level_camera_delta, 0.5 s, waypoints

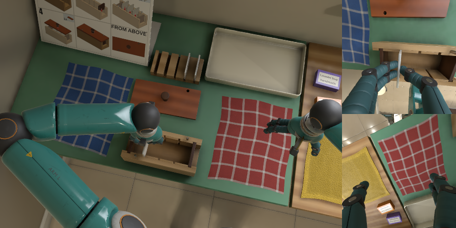R 347 955 232, 0 100 0, -86 0 52, 126, tips 0 -75 146, 12 74 147, -12 74 147. L -81 997 242, -6 100 0, 97 6 -22, 0, tips 0 8 145, 12 -8 146, -12 -9 146. Base. Camera 1121, -1 95 31, 100 1 0

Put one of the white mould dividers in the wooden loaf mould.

R500500500 L500526500t500485492i500512494m500510496 B500500500
